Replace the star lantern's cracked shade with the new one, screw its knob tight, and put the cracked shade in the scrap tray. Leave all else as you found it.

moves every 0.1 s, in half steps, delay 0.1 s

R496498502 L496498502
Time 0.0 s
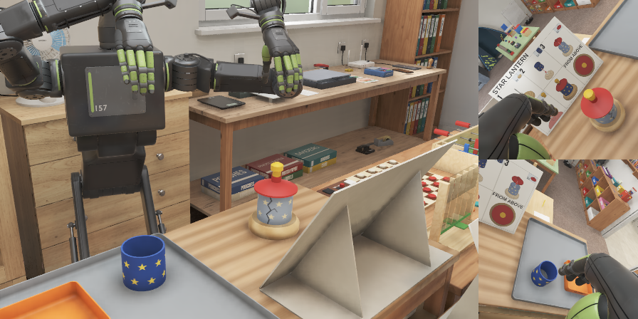C522 R448561509500600500536500407096t515488623i521606624m504606625r487607622l472604602e370537509 L523567549499600499464500593096t515512623i521394624m504394625r487393622l472396602e538578613

B502499505
B507497519
L499496499 B513495537
B519493552
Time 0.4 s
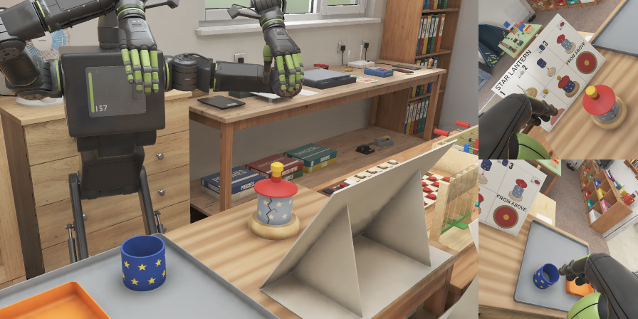C522 R453561509500600500541500409096t515488623i521606624m504606625r487607622l472604602e376537504 L526567553499600499458501591096t515512623i521394624m504394625r487393622l472396602e537578618

B522492560
R500500497 B523491562
B521492558
B517494547
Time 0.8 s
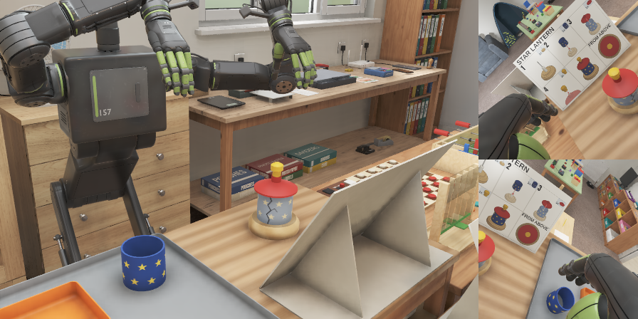C522 R471561509499600500557501418096t515488623i521606624m504606625r487607622l472604602e396537491 L535567565499600499443500582096t515512623i521394624m504394625r487393622l472396602e534578631

B512496532
B505498515
hold
hold
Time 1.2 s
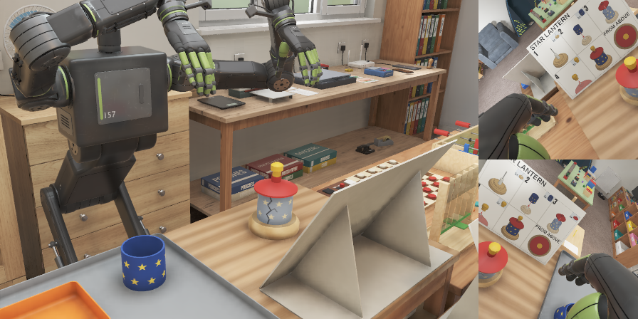C522 R477561510499600500562500421096t515488623i521606624m504606625r487607622l472604602e403537487 L537567570499600499438500578096t515512623i521394624m504394625r487393622l472396602e532578636

hold
hold
hold
hold
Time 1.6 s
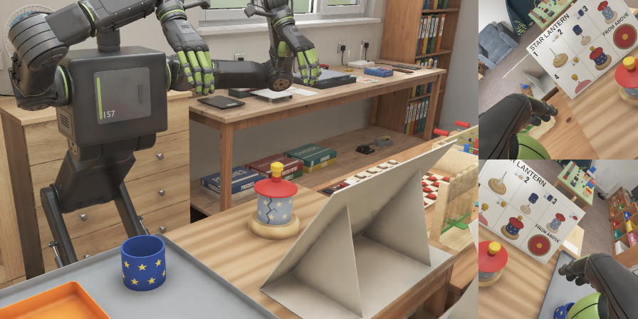C522 R477561510500600500562500421096t515488623i521606624m504606625r487607622l472604602e402537487 L537567570499600499438500578096t515512623i521394624m504394625r487393622l472396602e532578636

hold
hold
hold
Li501500500r500507501l500501500
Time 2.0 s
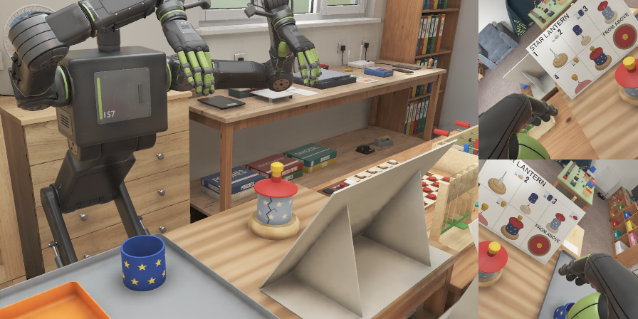C522 R477561510500600500561500421096t515488623i521606624m504606625r487607622l472604602e402537487 L537567570499600499438500578096t515512623i521394624m504394625r487393622l472396602e532578636

Li502500500m501500500r500533498l502518507
Lm502500500r502561474l505549500
Li502500500r502553453l507562474
Lr504528453l505541454
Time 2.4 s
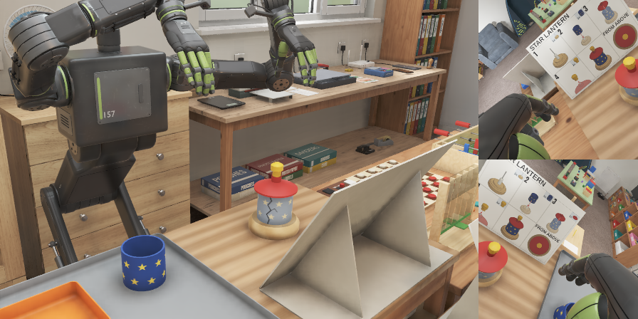C522 R477561510500600500562500421096t515488623i521606624m504606625r487607622l472604602e402537487 L537567570499600499438500578096t515512623i523395624m506394625r489454595l476448600e532578636

Lr502506474l503514463
Lr500501492
Lr500500495l501499493
R500504497503500497500 L497500492500504500500t500490501i500514501m500511500
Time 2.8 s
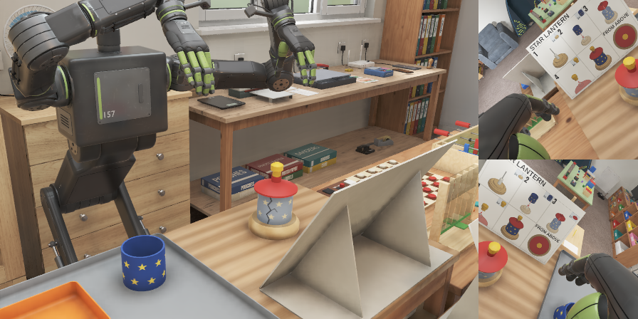C522 R477561510500600500562500421096t515488623i521606624m504606625r487607622l472604602e402537487 L537567570499600499438500578096t515512623i524395624m506394625r490460569l479461562e532578636

R505516488507500493500e485504489 L493504475500514500500t500488501i500515501m500512500e501498499
R513530477511500485500e473514479 L489510458500524500500t500486501i500512500m500512500l500500499e500492500
R521542468517500478500e471538466 L487514448500532500500t500488500i500511500m500512500e501492496
R525552463521500473500 L487516440500536500500t500488500i500512500m500512500e504492490
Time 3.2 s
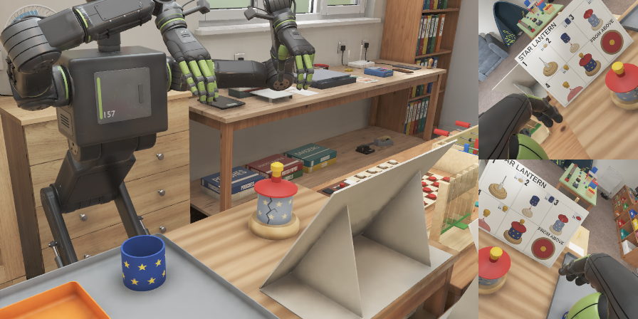C522 R481567506510599508562500421096t515488623i521606624m504606625r487607622l472604602e398541482 L535570562499600500452500588070t515496625i524412625m506409625r490460566l479461560e533577634

R526556462523500472500e475582456 L487516437499538499500t500488500i500512500m500512500e504498477
R526558462523500472500e474588460 L487516440499538499500t500489500i500505500m500511500
R526558462523500472500 L487516440497538500500t500497500i500504500m500505500
R528558463523500472500 L485516438499538501500t500498500m500504500
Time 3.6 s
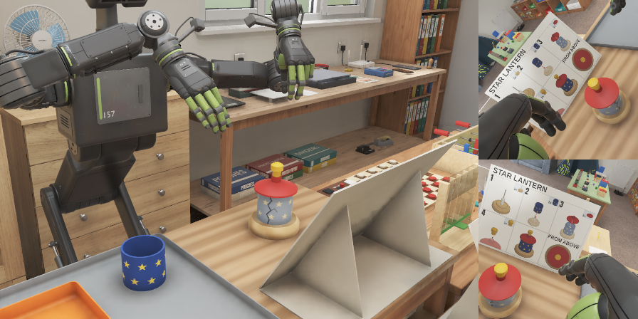C522 R488581498530592524562501421096t515488623i521606624m504606625r487607622l472604602e391559474 L533574548499600499479500598045t515484624i524423626m506423625r490460566l479461560e534578627

R526558465523500472500 L485516438500536500500
R527562467524500470500 L487516437499538499500t500492499i499504499m500505499r500499498l500500499
R527566470524502470500 L488516438499538499500t500498500i500501500m500501500r500500499l500501500
R524568476521502471500 L487516440499536499500i500499500m500499500l500500501
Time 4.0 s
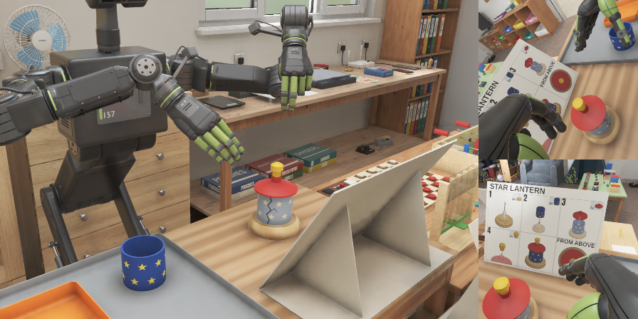C522 R495594491548578539562501422096t515488623i521606624m504606625r487607622l472604602e385577471 L530578534499600500508500600038t515480624i523427625m506427625r490460565l479461559e534580614

R525570482521500471500 L485516438499536499500r500500501l500500501
R523570489523500472500 L485514438500538500500
R522572493523502472500 L487516440500538500500
R518572498523502472500 L487518440499538499500
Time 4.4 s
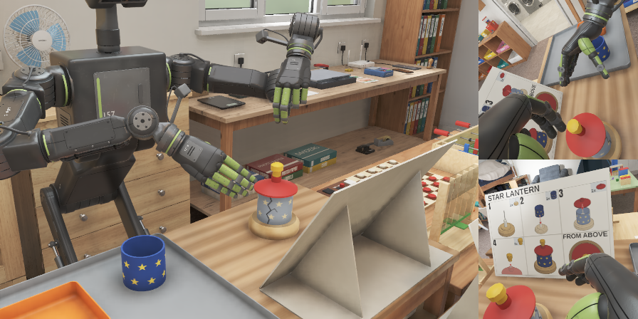C522 R501610488563559550562500422096t515488623i521606624m504606625r487607622l472604602e381595473 L527582521499600500536500593042t515482624i524425625m506425625r490460566l479461560e532581600

R514566505520500475500 L487520440499536499500
R512552508515500481500 L487526445499536499500
R507538507 L489534452499536499500
R503522506503500497500 L491536465500532500500
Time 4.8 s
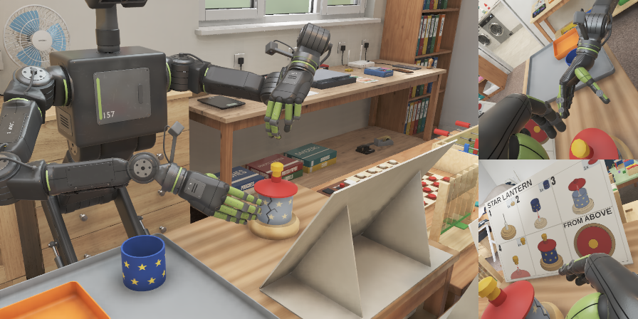C522 R505622490570545556562500422096t515488623i521606624m504606625r487607622l472604602e380607477 L525588508500600500560500580042t515482624i524425625m506425625r490460566l479461560e528581587

R502508504501500499500 L495534482500524500500
L497524494499516499500
hold
hold
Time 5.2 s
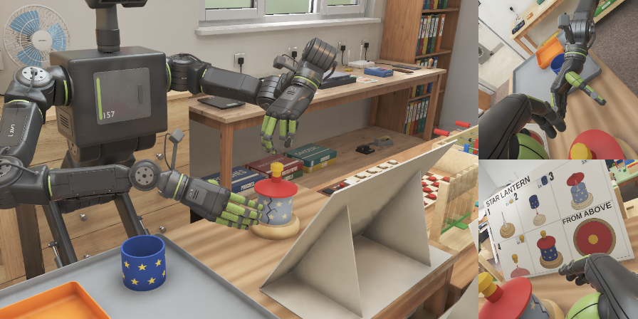C522 R505623490570544556562500422096t515488623i521606624m504606625r487607622l472604602e380608477 L524593506500600500570500571042t515482624i524425625m506425625r490460566l479461560e527582583

hold
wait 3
R496496502 L496496502
R496494502
hold
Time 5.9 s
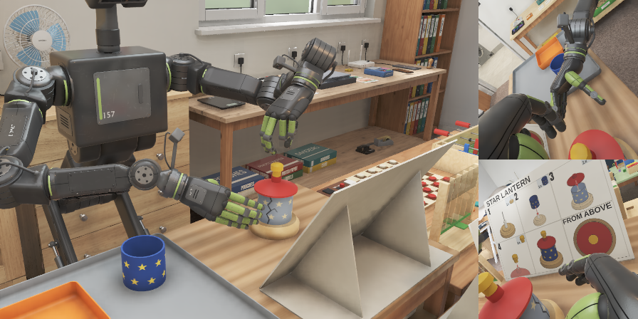C522 R505623490570544556562500422096t515488623i521606624m504606625r487607622l472604602e380608477 L524593506500600500570500571042t515482624i524425625m506425625r490460566l479461560e527582583

hold
hold
R509508508501500499500 L497510503500502500500
R518520516503500497500 L497522503500506500500
R528530523504500496500 L497526503500506500500
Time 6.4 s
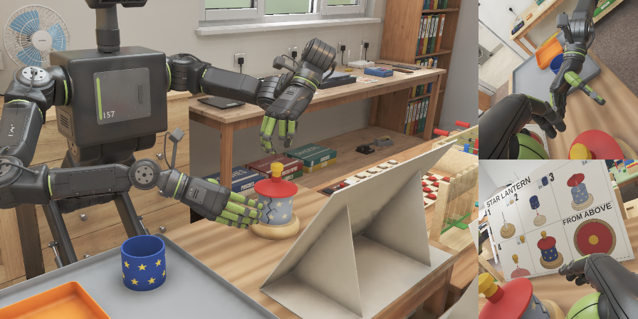C522 R506624491570543556562500422096t515488623i521606624m504606625r487607622l472604602e382610479 L524595506500600500571500571042t515482624i524425625m506425625r490460566l479461560e527584584

R536532529503502494500 L497526500500506500500
R540526533504502493500 L497528500500506500500
R543516536505500494500 L496528502500506500500
R543506536504500496500 L497526503500506500500
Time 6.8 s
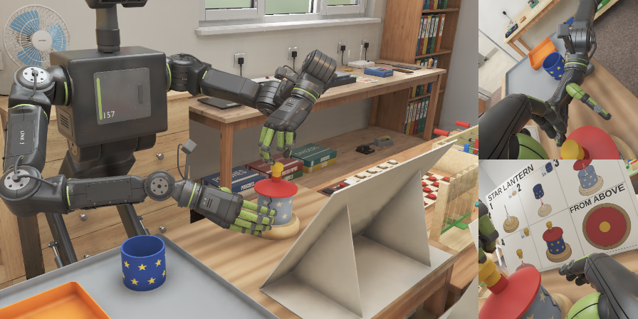C522 R515630497572538557562500422096t515488623i521606624m504606625r487607622l472604602e390618485 L524601506500600500574500567042t515482624i524425625m506425625r490460566l479461560e526587584

R540500536504500496500 L497522503500506500500
R531498528504502496500 L499512501
R521496519 L497502500
R509498511
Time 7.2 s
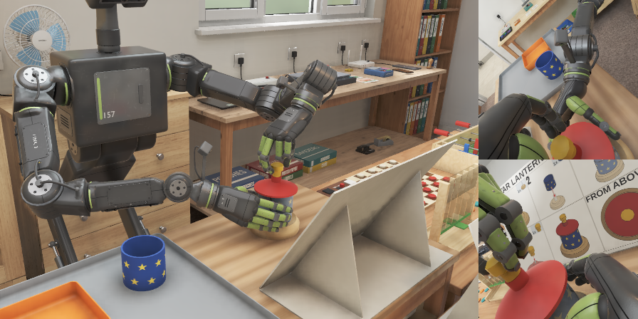C522 R523631504574535558562500422096t515488623i521606624m504606625r487607622l472604602e397622491 L524606506500600500576501565042t515482624i524425625m506425625r490460566l479461560e526589584

hold
R497498500
hold
Rt500505501i500495501m500494500r500494500l500496502
Rt500512501i500488501m500488500r500488500l500491505
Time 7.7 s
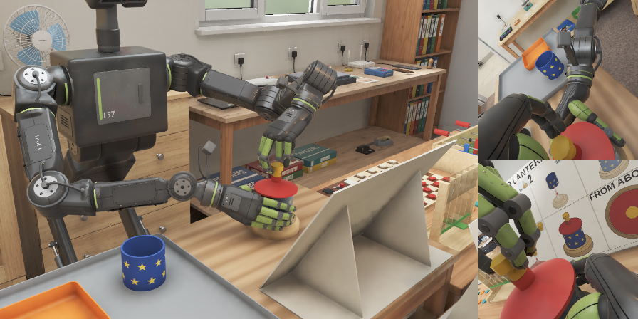C522 R524631505574535558562500421096t515488623i521605624m504606625r487606622l472604602e398622491 L524605506500600500576500565042t515482624i524425625m506425625r490460566l479461560e526589584

Rt500512501i500486501m500488500r500488500
Rt500512500i500489500m500488500r500488500l501494503
Rt500504501i500499500m500499500r500495500l501496502
Rt500515501i500494501m500499500r500499500
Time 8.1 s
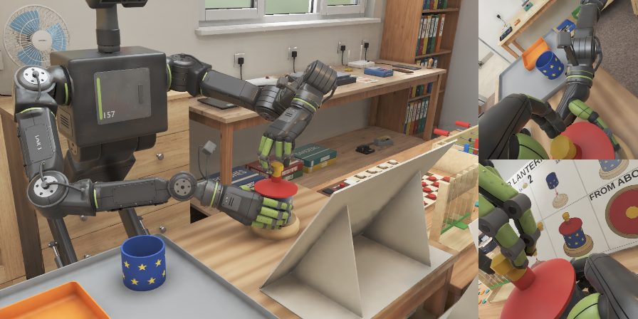C522 R524631505574535558562500421080t515498624i521593625m504593625r488592622l472595607e398622491 L524605506500600500576501565042t515482624i524425625m506425625r490460566l479461560e526589584

Rt501528500i499489501m500496500r500498500
Rt501531499i499486501m500494500r500496500
Rt501531498i500483500m500491499l499499501
R499502499l499498501
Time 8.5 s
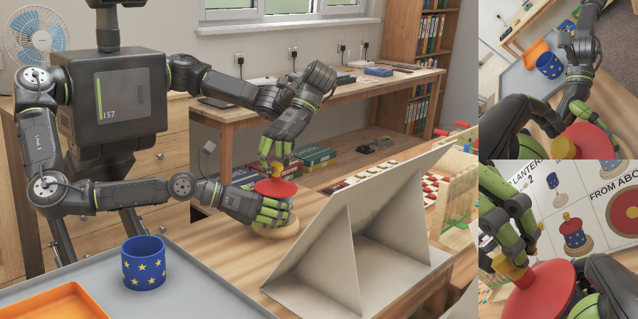C522 R524631505574535558562500421078t515501625i521593626m504594625r487593621l473593608e398622491 L524605506500600500576500565042t515482624i524425625m506425625r490460566l479461560e526589584

R499506499
R499508499t501531498m500492500r501495500
R497512500
hold
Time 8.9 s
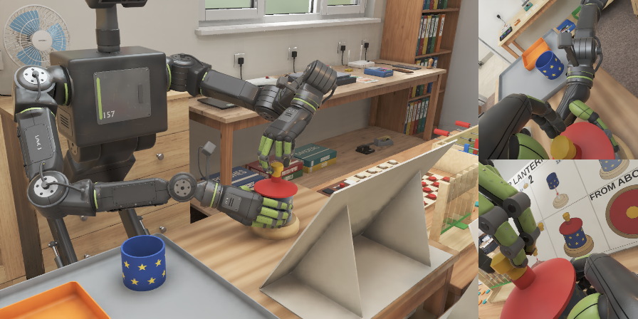C522 R524631505574534558562499421077t516501625i522593625m504593625r488592621l473592608e398622492 L524605506500600500576500565042t515482624i524425625m506425625r490460566l479461560e526589584

R499510499501500501500
hold
hold
Rt498531498l498501500 Lt500493500i500506500m500506500
L499500499t500487500i500512500m500512500
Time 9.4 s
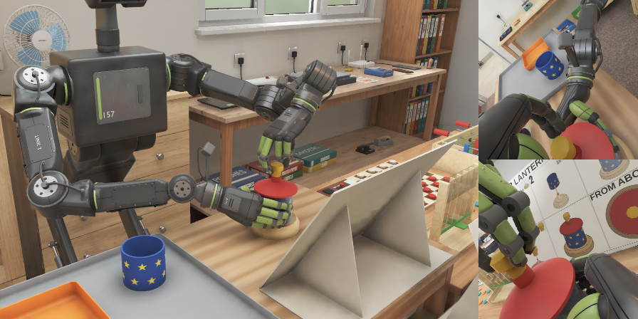C522 R524631505574534558562499422077t517501625i522593625m504593625r488592621l474592608e398622492 L524605506500600500576500565041t515481624i524425625m506425625r490460566l479461560e526589584

R499512499 L499500499500498500500t500488500i500512500m500512500
Lt500492500i500509500m500508500
L500498500500498500500t501490497i499502499m500502498r500500499l500500499e503494506
L500498500500494500500t502479493i498507497m500507496r500500497l501500497
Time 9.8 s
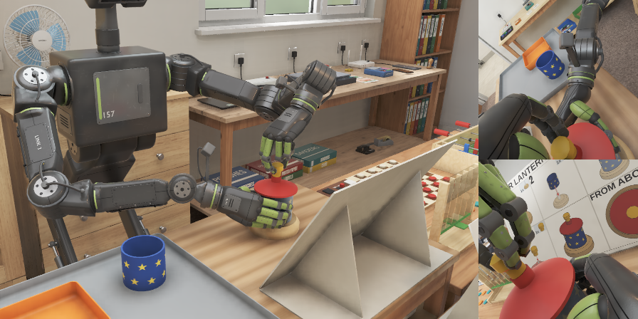C522 R524631505574534558562499422077t517501625i522593625m504593625r488592621l474592608e398622492 L524605506500600500576501565024t515474625i524435626m506434626r490460566l478461560e526588584

L500500500500488500500t503472489i498511495m500511494
R497514500 L497498500500480500500t503474490r500500497l501499497
L497496500500470500500t504472489i498515495m500515494r500500497l501500497
Rt496531498m501492500l497501500 L499496499499460499500i498514496r500500497l500500498
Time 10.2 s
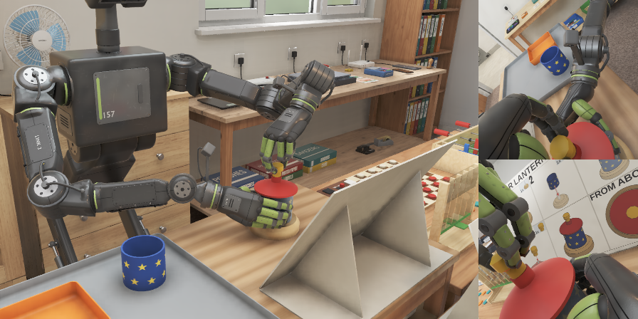C522 R524631505574534558562499422077t517501625i522593625m504593625r488592621l474592608e398622492 L524606506500600500567500574022t513471624i524435625m506433625r490460562l479460556e527590588

L499496499499452499500r500500497l500500498
L500496500500446500500
L503496500501440499500t511472490i497511497m498516494r500499497l500499498
R497512500 L503496500501434499500
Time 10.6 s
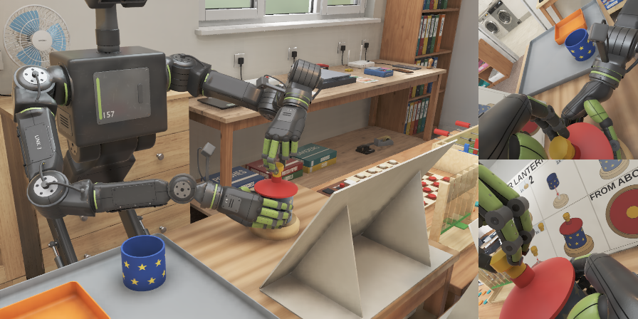C522 R524632505574534558562499422077t517501625i522593625m505594625r488592621l474593608e398622491 L524606506500600500536500593021t509471624i525437625m508433625r490460559l479460554e529592595

L501498501501424499500t512472489i497512496l500499498
L499498501501414499500r499499499
L499498501501402499500
L497498500500394500500t503472490i497515495m499514494r499499499l500499499
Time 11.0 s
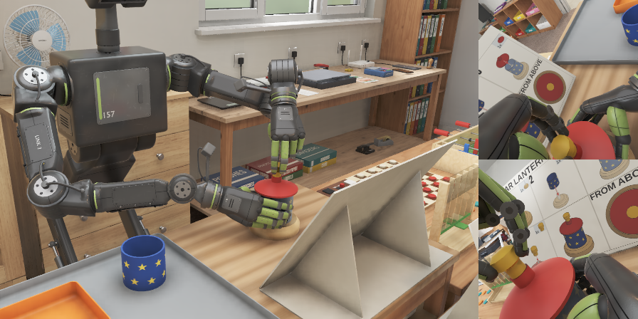C522 R524631505574534558562499422077t517501625i522593625m505594625r488592621l474593608e398622491 L524606506500600500478500597022t518471624i524434626m506434625r490459557l478459552e530592596

L497498500501388499500
L497500500501390499500e478484432
L497500500501400499500e481464437
L497500500501410499500e484442446
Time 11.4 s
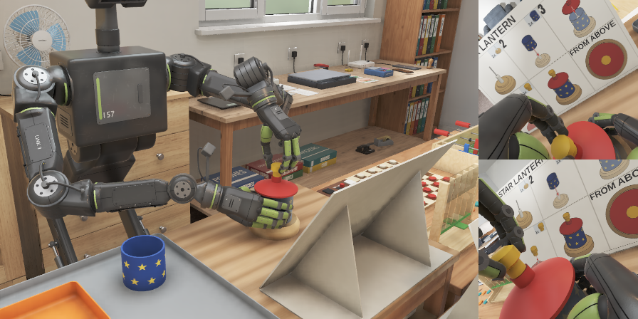C522 R524631505574534558562499422077t517501625i522593625m505594625r488592621l474593608e398622492 L524606506500600499414500551021t518471624i524434626m505435625r490458556l478458551e526588584

L497500500503414500500t501472489m500513495r500499499e486404453
Re499502501 L497500500501412501500e478378456
L499500501501408501500e462382450
Rt495530498l497501500 L499500501501398501500e443398441
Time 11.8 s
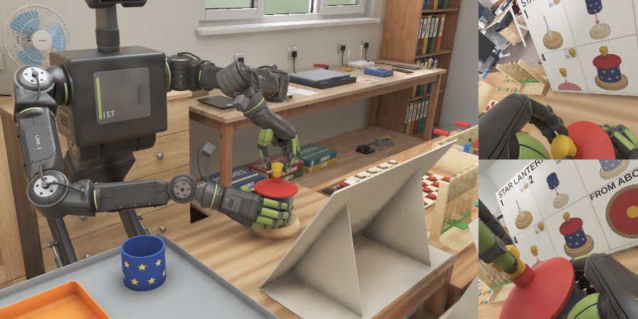C522 R524631505574534558562499422077t517501625i522593625m505594625r488592621l474593608e398622491 L524606505500600500401500486021t517471624i524434626m505435625r490457556l478458551e521565573

L497502503501394499500e430422434
L497502503501398499500t500473490e424446435
L499502504501406501500e423468436
L497500503500432500500e441486452
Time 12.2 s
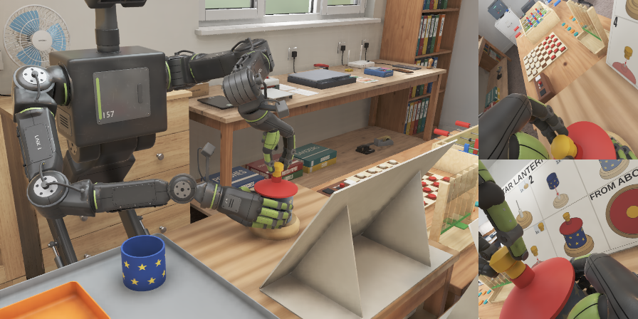C522 R524631505574534558562499422077t517501625i522593625m505594625r488592621l474593608e398622492 L524606505500600501438501421022t517471624i524434625m506435625r490457556l478458551e505552559

L497500503500470500500
L497500503
L497500503500500503500
Lt499472489
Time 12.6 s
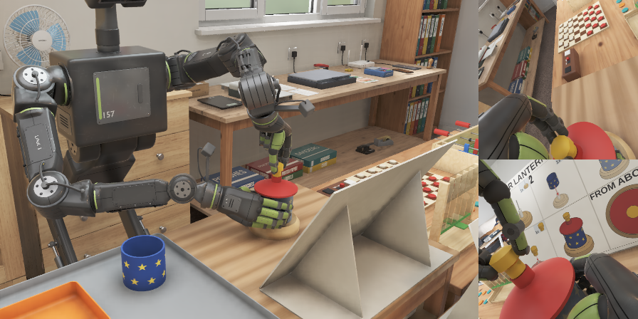C522 R524631505574534558562499422077t517501625i522593625m505594625r488592621l474593608e398622492 L524605505500600500458500409022t517471624i524434625m506435625r490457556l478458551e501551557

Lt499473490i498514496m500512495
Lt500487496i499507498m500506497
L497500503500504500500t501500500i500499500m500499500
L497500503500508500500t501502500i500498500m500498500
L497500503501512501500t500504500i500496500m500496500
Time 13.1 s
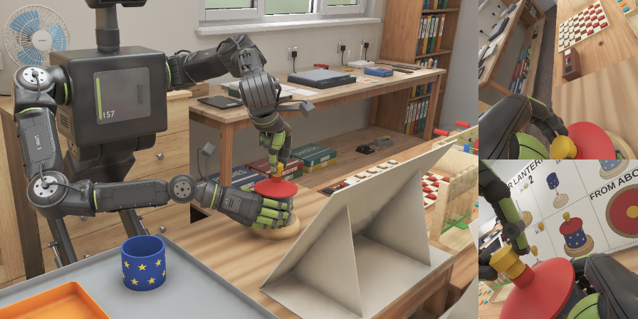C522 R524631505574534558562499422077t517501625i522593625m505594625r488592621l474593608e398622492 L524605505501600500457500410025t517473625i524433626m506434625r490457556l478458551e501551557

L497500503500522503500t499507500i500493500m500493500r500501502l500501502
L499500501499536501500t498506500r500501503l500501503
L500500500500562500500t498503500i500498500r500502507l501502506e519464536
Rt494530498i498482501r501494501l497502499 L500498500500590500500m501500500r500500505l501501504
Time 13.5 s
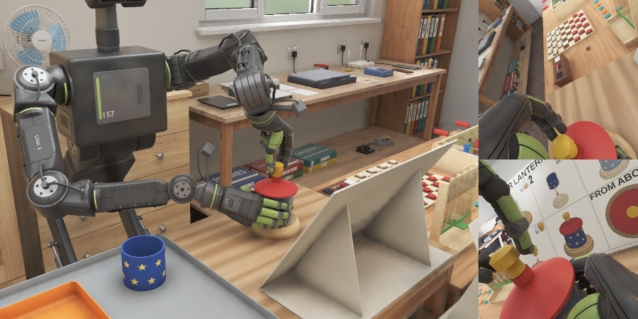C522 R524631505574534558562499422077t517501625i522593625m505594625r488592621l474593608e398622492 L524606505500600500438500421038t516480625i524426626m506427625r490458558l478459553e505546562

L499498501499604501500r500500503l500500503
L497498503497610500500r500500502l500500502e544462580
Rr500495500 L499498501497610500500t500499500r500500502
L499498501499608501500r500500502
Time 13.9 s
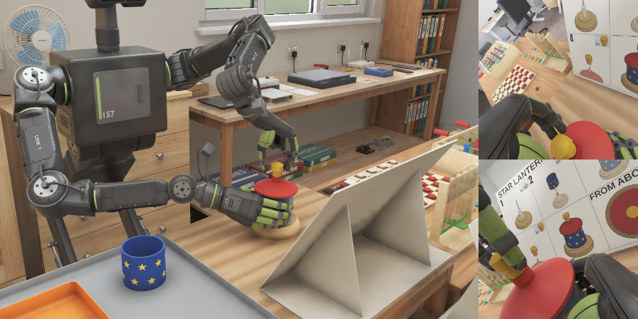C522 R524631505574534558562499422077t516501625i522593626m505594625r489592622l474592608e398622492 L524606506500600500401500489037t515480625i524427626m507427625r490459563l478460558e514538579

L499498501499608501500r500500502l501500501e549506590
L499498501497610500500
L499498501497602500500r500501501
L501500501499594499500l500501501e535534566
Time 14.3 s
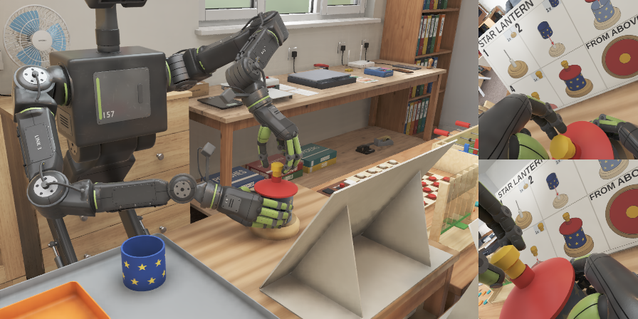C522 R524631505574534558562499422077t516501625i522593626m505594625r489592621l474592608e398622491 L524605506500600500424500565037t515479625i524427626m507428625r490459565l479460559e525542598

L501500501500588500500
L501498499499582501500
Rl496504499 L501498499499578501500
L503500500499580501500e522570506
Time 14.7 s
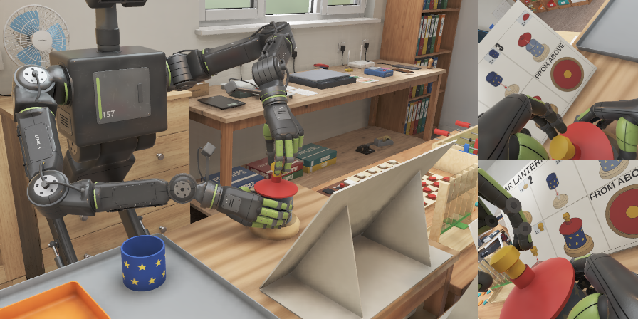C522 R524631505574534558562499422077t516501625i522593626m505594625r489592621l474592608e398622492 L524605506501600500480500598037t515479625i524427626m507428625r490460566l479461560e530551606

L500500500500582500500e519586490
L501500501500584500500e511588473
L500498500500592500500e500580446
L500500500500602500500
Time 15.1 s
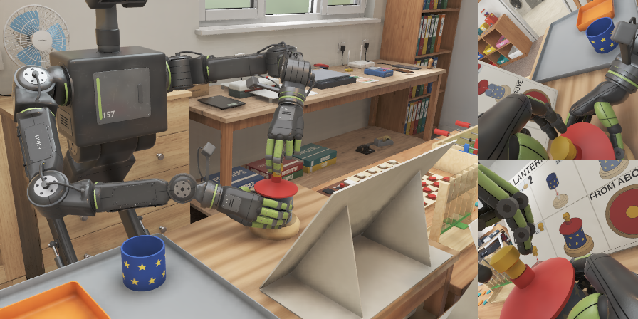C522 R524631505574534558562499422077t516501625i522593626m505594625r489592621l473594608e398622491 L524605506500600500541500591037t515479625i524427626m507428625r490460566l479461560e532569599

L497500500499578501500
L496500499500534500500
hold
hold
